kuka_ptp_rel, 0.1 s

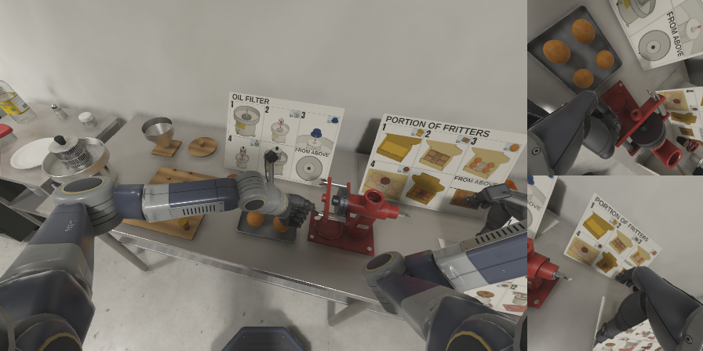R joints 22 36 39 116 -1 -114 -37, 358 -477 1071, 0 0 -100, 91 -42 0, 96, tips 15 -12 123, 21 106 124, 4 106 125, -13 107 122, -28 104 102. L joints 20 66 -99 92 62 -42 152, 439 -147 986, -4 -96 -28, -38 -25 89, 0, tips 21 -44 80, 17 -53 126, 6 -44 74, -10 -40 66, -22 -39 60. Torso joints 670. Base. Head 0 50. Camera 111 -1 1527, 64 0 -77, 0 -100 0

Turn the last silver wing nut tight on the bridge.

L: PTP_REL {A1 0.27, A2 0.36, A3 0.46, A4 1.23, A5 -0.25, A6 -0.91, A7 0.84}
